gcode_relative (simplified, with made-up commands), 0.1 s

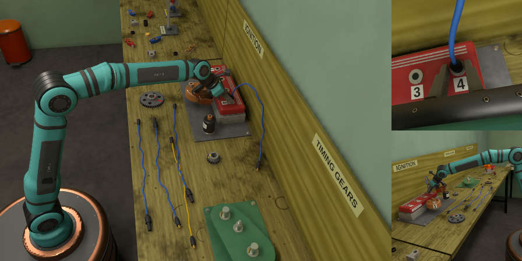R 907 250 954, 68 -1 -74, 0 -100 1, 28. Camera 513 -836 1884, 16 69 -71, 98 -19 3

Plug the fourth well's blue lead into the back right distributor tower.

G91 G1 X-7.2 Y-1.9 Z6.2 A1.0 B0.6 C-1.5 S28.2
